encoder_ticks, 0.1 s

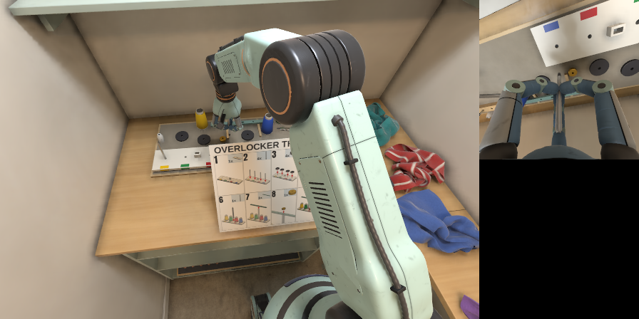R joints -17 42 75 -5 54 -22, 596 170 138, 8 -3 -100, 74 68 4, 3, tips 0 -9 132, 8 5 132, -8 4 132. Torso joints 315. Base. Camera 41 201 707, 58 -7 -81, -12 -99 0
1853,2530,2906,1985,2662,1793,3,0,-9,132,8,5,132,-8,4,132,315,0,0,2048

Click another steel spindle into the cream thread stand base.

1802,2548,2873,1991,2689,1846,0,0,-5,129,2,1,127,-4,2,128,315,0,0,2048
